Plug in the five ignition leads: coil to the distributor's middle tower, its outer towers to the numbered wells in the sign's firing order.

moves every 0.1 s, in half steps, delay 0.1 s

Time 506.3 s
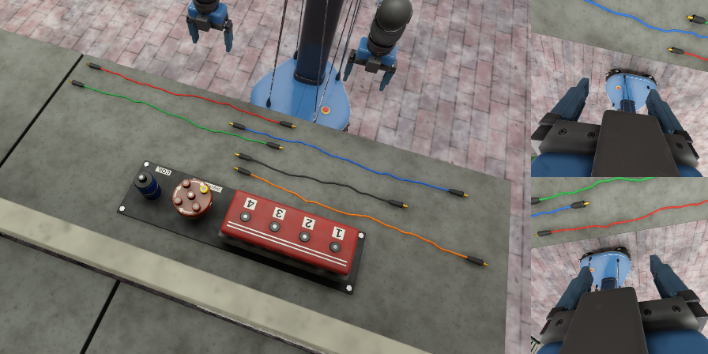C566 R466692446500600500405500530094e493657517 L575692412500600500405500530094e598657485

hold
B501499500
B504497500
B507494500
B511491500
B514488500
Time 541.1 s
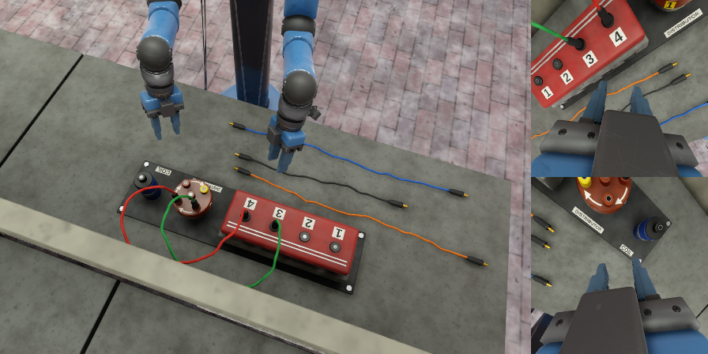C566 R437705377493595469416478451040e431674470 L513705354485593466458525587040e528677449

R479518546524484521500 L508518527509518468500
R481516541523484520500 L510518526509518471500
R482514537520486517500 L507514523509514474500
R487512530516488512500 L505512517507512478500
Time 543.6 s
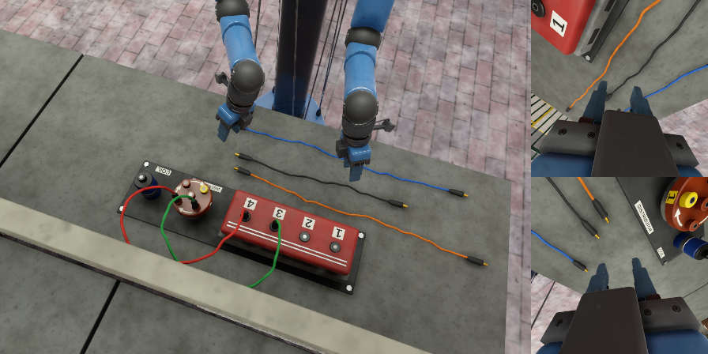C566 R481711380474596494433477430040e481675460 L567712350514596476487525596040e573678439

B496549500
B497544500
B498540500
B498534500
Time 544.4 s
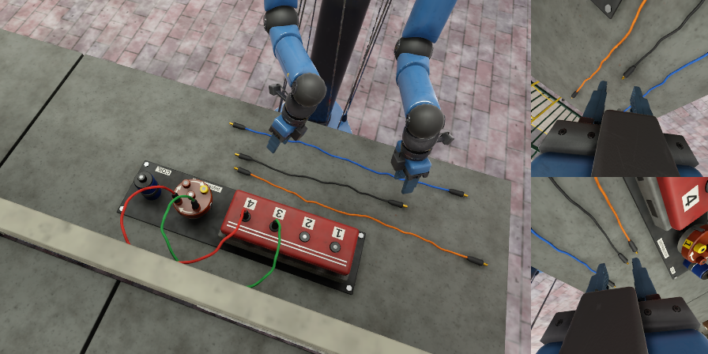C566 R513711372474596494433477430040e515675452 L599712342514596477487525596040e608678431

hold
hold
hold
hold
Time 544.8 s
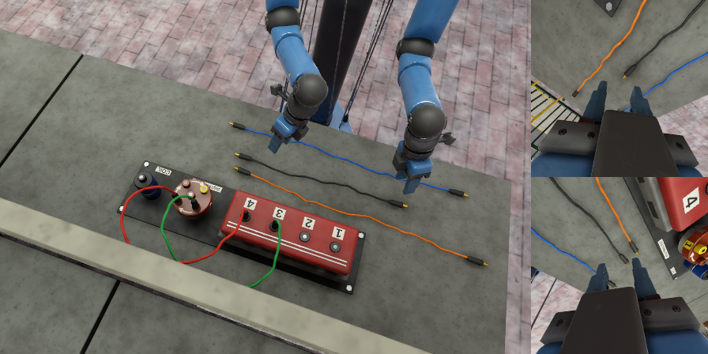C566 R513711372474596494432478430040e516675452 L600712342514596476487525596040e609678430

hold
hold
R499502501501498501500 L501502501500502497500
R493504504505496503500 L499504501502504493500
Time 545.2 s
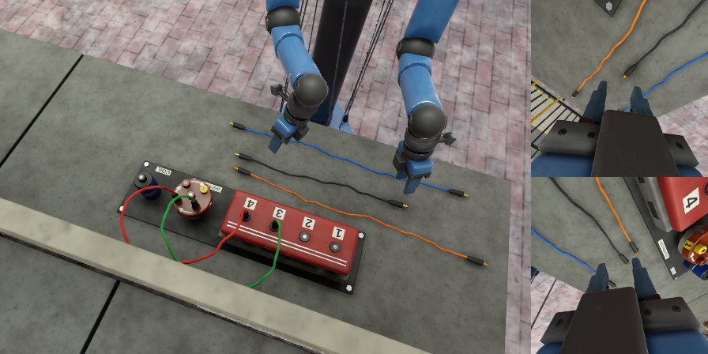C566 R514711372474596494433477430040e516675452 L600712342514596476487525596040e609678430

R487508506509494508500 L497508503503506489500
R483512508512492511500 L498512504505510485500
R480520510518488514500 L503518506507514478500
R475524511520484517500 L504524504507516472500
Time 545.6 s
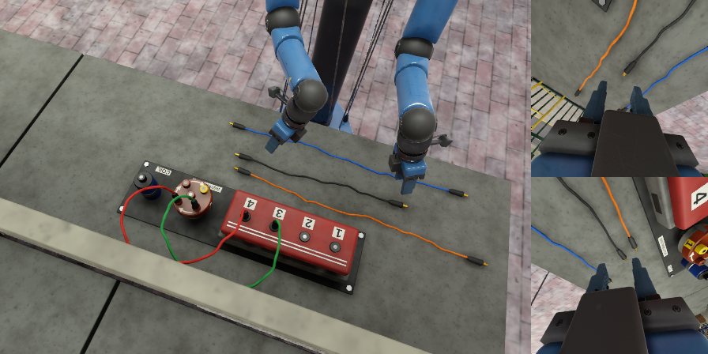C566 R511714373468595500438479424040e517674451 L600714342523595478496523597040e608678430

R475528511522484518500 L503528506509516471500
R474532513522484518500 L501532507509516471500
R474536513522484518500 L500536506509518471500
R475540511524484518500 L500540506509518471500
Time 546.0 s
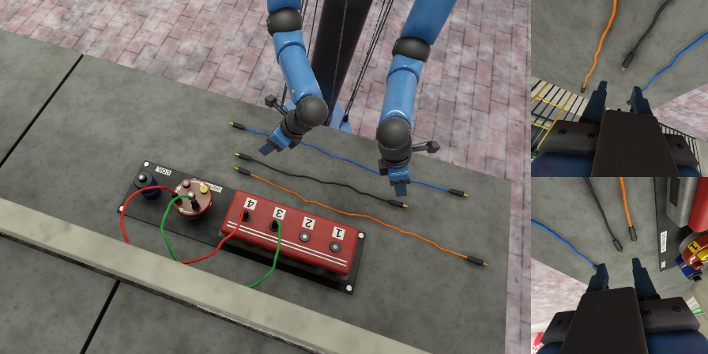C566 R506720375457590510449485415040e517673448 L601720343539590480510517598040e606677429

R478546512524482518500 L501546504509516471500
R480550510520484517500 L501550504507516472500
R483546508516486515500 L501546504506514476500
R487540506514488512500 L501540504505512482500
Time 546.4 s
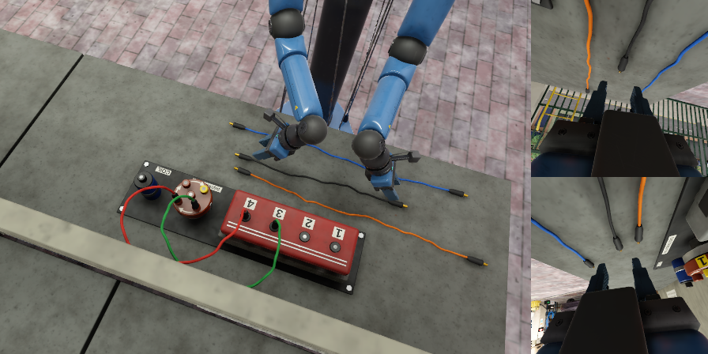C566 R500731378442579520463496407040e519671445 L601732345557579479528505596040e603677428

R493530504509492508500 L500528503505508488500
R496518504505496503500 L499518501502504493500
L499508501500502497500
R500500500500500500500
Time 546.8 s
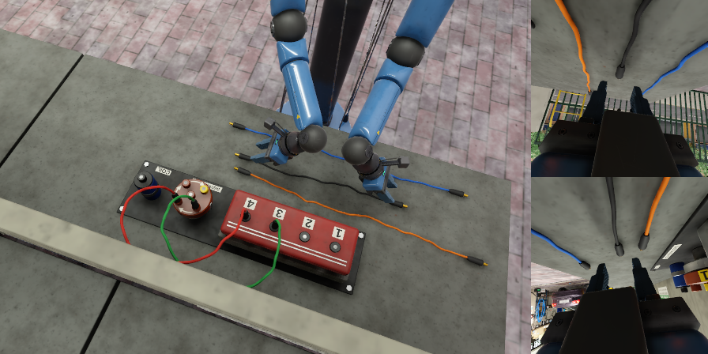C566 R498737379437574522468500405040e520670441 L601737345563575478533500594040e601676427

hold
hold
hold
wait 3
R494506503 L504504499
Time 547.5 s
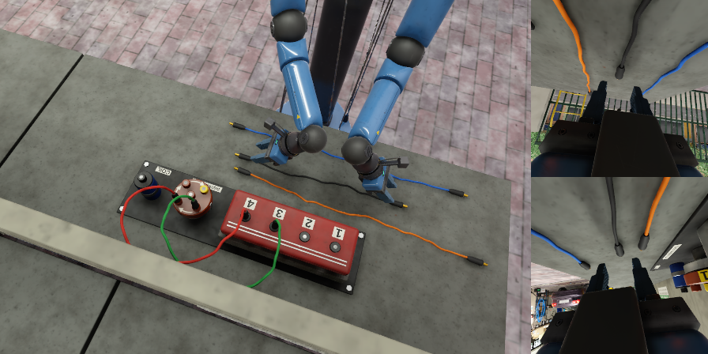C566 R498737379437574521468500405040e520670441 L601737345563575478533500594040e601676427

R486512505 L512512495
R473522508 L522522491500498500500
R464532511 L530532489
R465540512 L533538489
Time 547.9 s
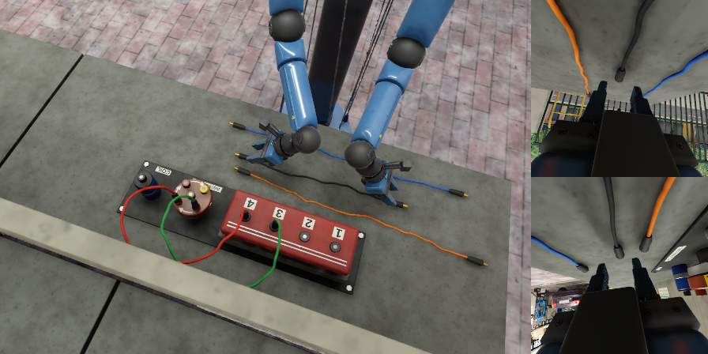C566 R494741380437574522468500405040e519670442 L604741344563575479532500595040e601676426

R470542511 L527540492
R478532506 L520532495499498499500
R487520504 L511518498
L504508499500500500500
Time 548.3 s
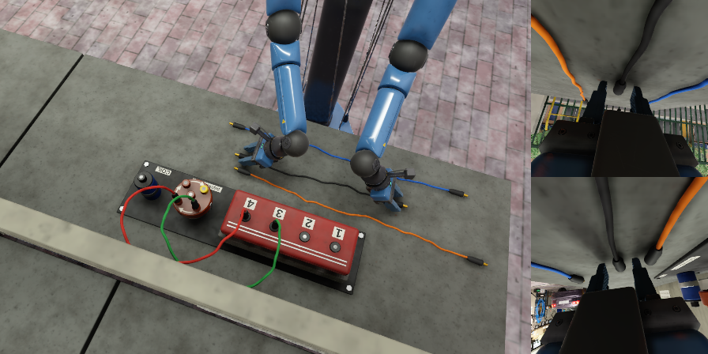C566 R488749382437574522468500405040e517670441 L610749342564574479531500595040e602675422

hold
hold
R501500501500500500460 L500498500500500500460
hold
R500500500 L500500500
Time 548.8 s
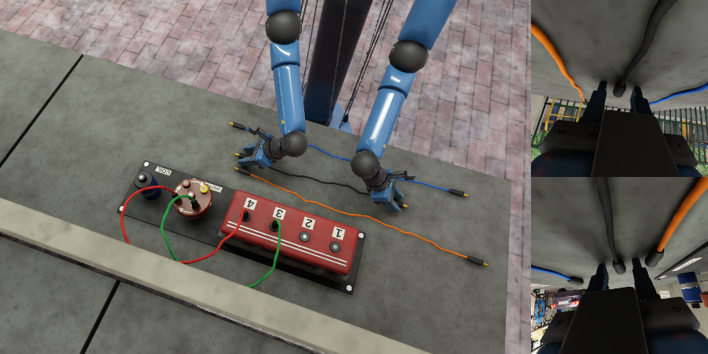C566 R488749382437574521468500405040e516670441 L610749342564574479531500595040e602675422

hold
hold
hold
R500500500
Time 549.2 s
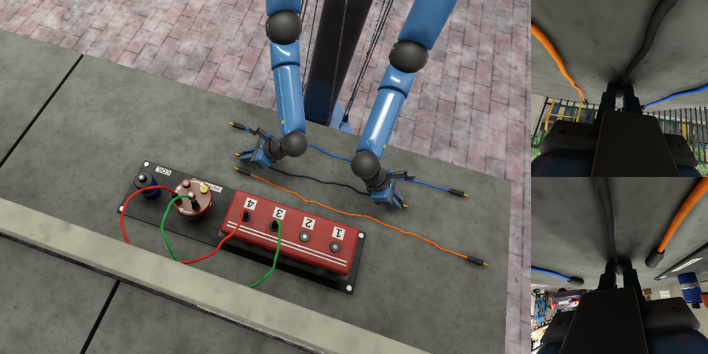C566 R488750382437574522468500405016e516670441 L610750342564574479531500595016e602675422

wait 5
R500500503
hold
hold
R500500500
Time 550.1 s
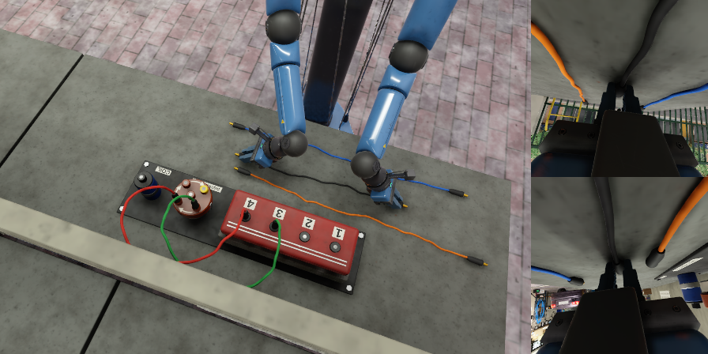C566 R488750383437574521468500405016e516670441 L610750342564574479531500595016e602675422

L500498500
R499492501497500500500 L499492501
R498482504496502498500 L498482504500498503500
R498466510496504496500 L497466508498496507500
R496448514493508493500 L492448512497494511500
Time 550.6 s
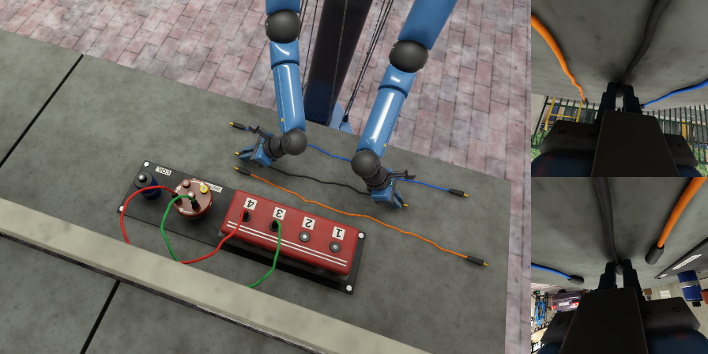C566 R488748383437575521468499405016e516671444 L610748342563574479531500595016e602675423

R493434522488512489500 L486434523498490515500
R490428533484514488500 L481428533496486520500
R486432545481518485500 L475432544494484524500
R483440550480520483500 L469440552494482527500
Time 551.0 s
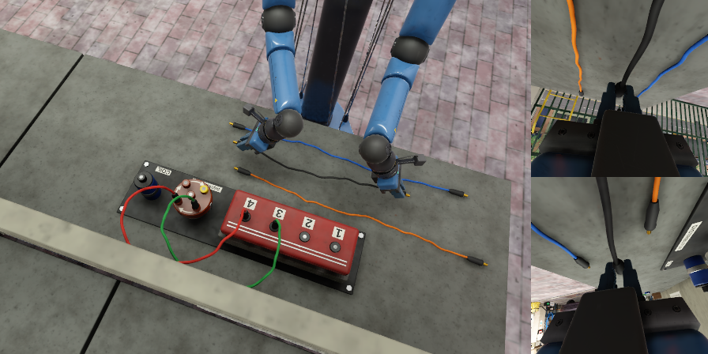C566 R487734388445582518460493409016e513676456 L607734347555581481523506597016e606678431

R483452553481520482500 L466452555494482527500
R484460554481518482500 L466462558496482525500
R484466554480518483500 L464466559496482525500
R484468552481518485500 L464468556496482525500
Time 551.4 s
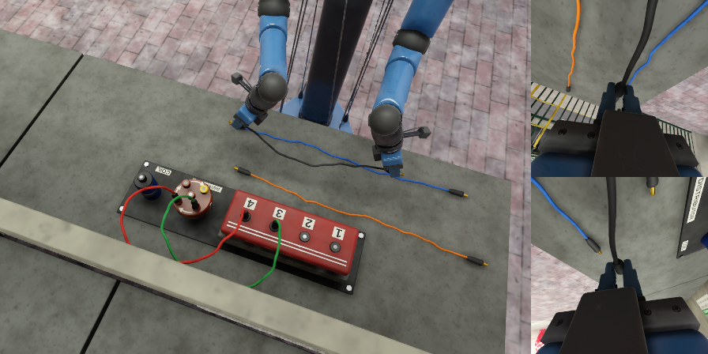C566 R483723399459591511446486417016e511680472 L600723359540590484508514599016e609680440

R488472543485516486500 L472474547496484522500
R490478533488512489500 L478480536498488518500
R492486524491508492500 L483486523498492513500
R495492512496506496500 L491492514498496507500
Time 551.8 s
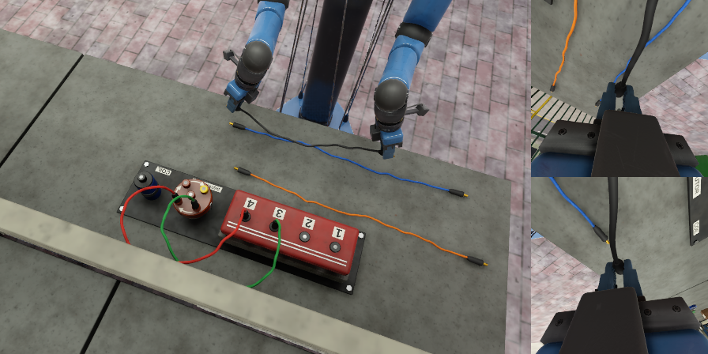C566 R480717409470595503435482426016e511680483 L593717369526595484494518598016e613680448

R498496504499502499500 L495496507
hold
hold
hold
